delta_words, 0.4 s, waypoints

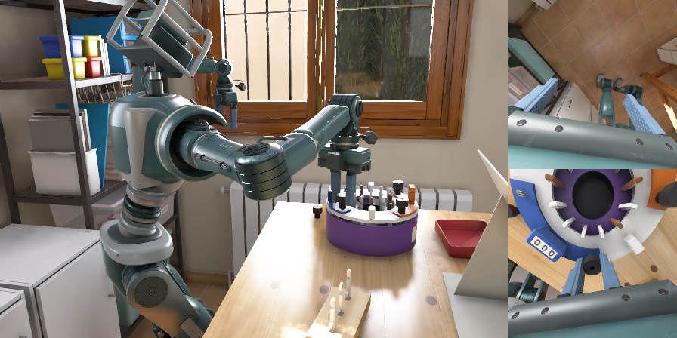R 195 343 953, 0 100 -2, 71 -1 -70, 25. L -111 278 1650, 0 100 0, 48 0 -88, 110. Base. Camera 465, -1 27 96, 100 3 0

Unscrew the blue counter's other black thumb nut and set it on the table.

R right 0 ccw 51 tipleft 1 close 8 L right 0 B500500500
